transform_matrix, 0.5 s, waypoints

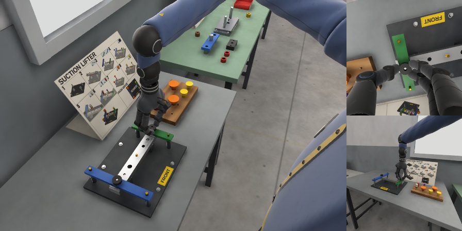R 670 -36 107, -1 2 -100, 5 100 2, 20, tips 0 -22 175, 15 21 178, -15 20 177. Base. Camera 180 466 856, 43 -56 -71, -79 -61 0
matrix: -0.999 0.047 -0.006 0.670 0.047 0.999 0.020 -0.036 0.007 0.020 -1.000 0.107; gripper: 0.020; thumb: 0.000 -0.022 0.175; index: 0.015 0.021 0.178; middle: -0.015 0.020 0.177
base: 0.000 0.000 0.000

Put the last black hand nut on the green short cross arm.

matrix: -0.564 0.825 0.010 0.668 0.825 0.564 0.016 -0.034 0.007 0.017 -1.000 0.107; gripper: 0.006; thumb: 0.000 -0.005 0.169; index: 0.015 0.006 0.173; middle: -0.015 0.007 0.173
base: 0.001 0.000 0.000
